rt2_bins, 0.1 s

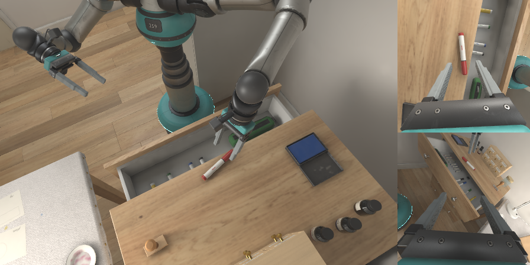R 379 -82 315, 18 86 -47, 91 4 42, 80. L 435 370 244, 28 -16 -95, -49 -87 0, 55. Camera 688 426 858, -41 -21 -89, -32 94 -8

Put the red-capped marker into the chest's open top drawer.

0 128 128 128 128 128 128 0 130 128 125 128 128 128 80
